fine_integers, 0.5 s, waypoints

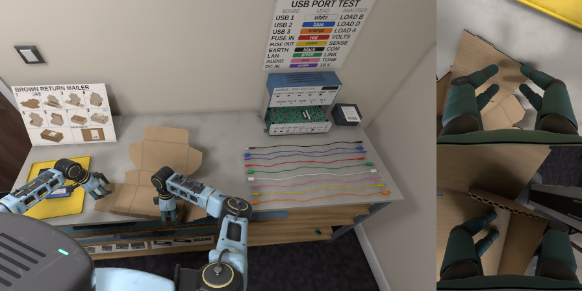R 393 -74 876, -33 -1 -94, -94 -2 33, 38, tips 19 -27 130, 19 27 131, -19 25 131, -19 -26 131. L 541 223 884, 10 -22 -97, 93 38 1, 33, tips 18 25 131, 19 -25 131, -19 -25 131, -19 26 131. Base. Camera 36 -216 1849, 59 -7 -80, -8 -100 3
39318,-7439,87587,20540,-20129,-3424,3752,1862,-2706,13043,1857,2666,13129,-1857,2505,13097,-1857,-2567,13061,54089,22271,88426,16343,24334,-1914,3347,1838,2499,13107,1857,-2468,13098,-1857,-2520,13078,-1857,2564,13146,0,0,0

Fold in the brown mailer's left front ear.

39248,-7488,87385,20501,-20101,-3527,3814,1862,-2706,13143,1857,2766,13129,-1857,2705,13097,-1857,-2772,13162,60887,19908,89993,4865,26938,-895,3368,1835,2503,13104,1857,-2442,13077,-1857,-2537,13077,-1857,2573,13138,5,1,0
